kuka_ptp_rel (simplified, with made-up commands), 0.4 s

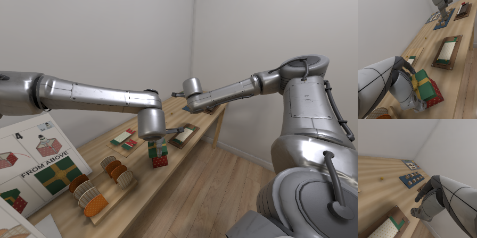R joints 95 84 -103 124 50 -81 113, 637 -428 151, 12 -12 -99, 69 -70 17, 9, tips 16 33 134, 17 69 136, 6 47 80, -11 43 71. L joints 111 22 -89 100 -111 72 -82, 504 -155 105, 1 -2 -100, -98 21 -1, 51, tips 11 -5 133, 16 -95 133, 7 -48 68, -11 -47 60. Torso joints 555. Base. Camera 132 -47 512, 72 -41 -56, -50 -87 0

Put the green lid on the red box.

R: PTP_REL {A1 -0.04, A2 0.03, A3 -0.01, A4 -0.04, A5 -0.02, A6 0.08, A7 -0.02}
R: GRIP(9.0)
L: PTP_REL {A1 -1.60, A2 1.75, A3 -0.16, A4 5.78, A5 -8.11, A6 -1.55, A7 8.79}
L: GRIP(35.2)
